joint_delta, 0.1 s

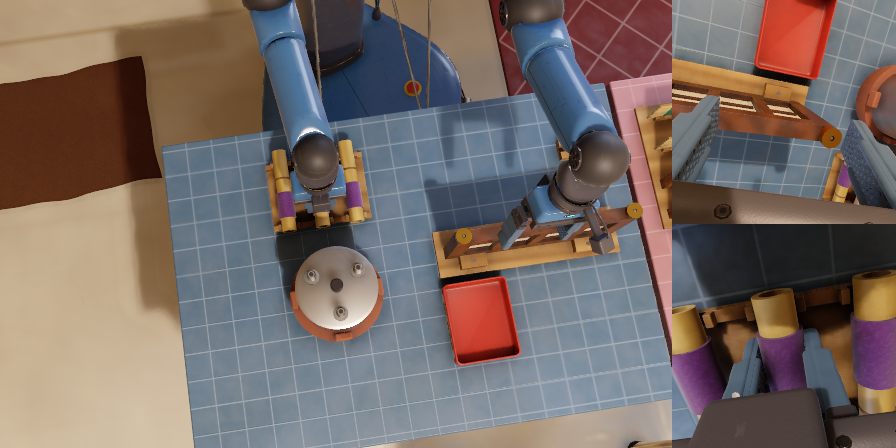R joints 13 -13 111 -1 -92 7, 371 -285 26, 10 -4 -99, -33 -94 0, 30. L joints -20 39 82 12 -107 -171, 632 -31 266, 16 -28 -95, -29 -93 22, 94. Torso joints 738. Camera 697 -427 1485, -18 10 -98, 47 88 0

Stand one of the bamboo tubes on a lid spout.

R500500502500498500470
